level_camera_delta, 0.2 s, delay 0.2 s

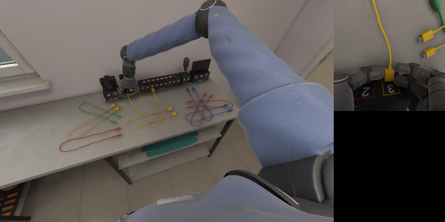R -293 666 730, -25 96 10, -92 -21 -33, 20, tips 0 -22 158, 15 21 160, -15 20 160. Base. Head -19 49. Camera 707, 0 76 65, 100 0 0

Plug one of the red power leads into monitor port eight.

R508472476500500500499t500500500i500501500m500500500 B500500500
